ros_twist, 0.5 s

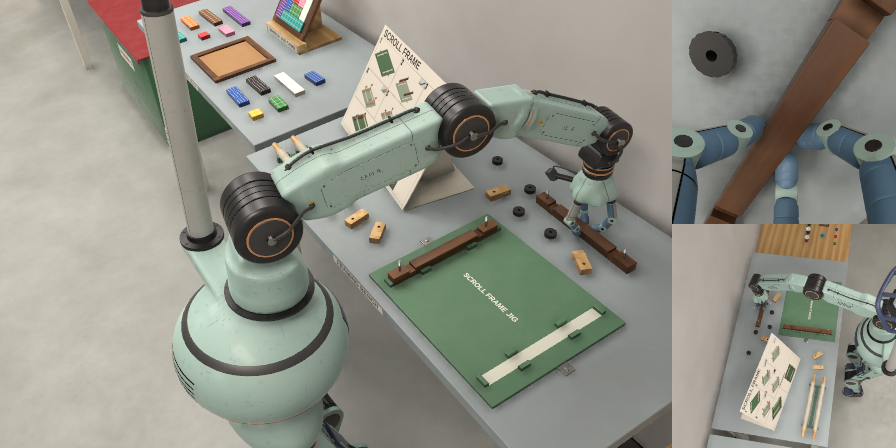R 672 -124 22, 0 0 -100, 100 -4 0, 23, tips 0 -24 146, 13 11 144, -14 11 144. Base. Camera -274 -829 1047, 33 67 -66, 86 -51 -10

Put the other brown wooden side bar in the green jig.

twist: {linear: {x: -0.009, y: -0.007, z: 0.054}, angular: {x: 0.00, y: 0.00, z: 0.02}}
gripper: {position: 0.008}
thumb: {thumb_x: 0.000, thumb_y: -0.002, thumb_z: 0.002}
index: {index_x: 0.004, index_y: -0.004, index_z: 0.001}
middle: {middle_x: -0.005, middle_y: -0.003, middle_z: 0.001}
cmd_vel: {linear: {x: 0.000, y: 0.000}, angular: {z: 0.000}}
